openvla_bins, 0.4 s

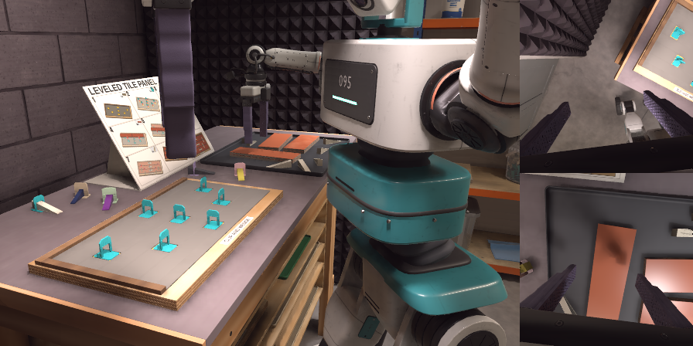R -12 -121 1360, 1 95 30, 42 -27 87, 104. L -84 -45 416, 0 95 31, -24 -30 92, 128. Base. Camera 1277, -1 -95 -31

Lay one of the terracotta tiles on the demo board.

132 139 137 128 128 128 208 128 128 128 128 128 128 255 128 128 128
